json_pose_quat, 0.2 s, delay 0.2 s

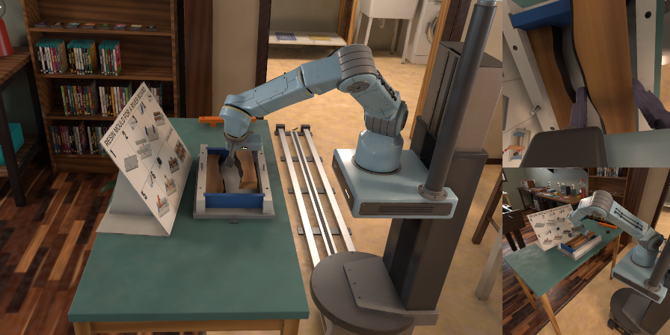R 546 107 887, 1 -36 -93, -100 -2 0, 55. Base. Camera 598 1338 1555, -7 -87 -49, -100 6 5
{"arm": {"position": [0.546, 0.107, 0.887], "rotation": [0.126, 0.701, -0.689, 0.132], "gripper": 0.055}, "base": [0.000, 0.000, 0.000]}

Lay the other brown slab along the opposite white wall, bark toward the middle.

{"arm": {"position": [0.545, 0.111, 0.886], "rotation": [0.128, 0.696, -0.695, 0.130], "gripper": 0.043}}
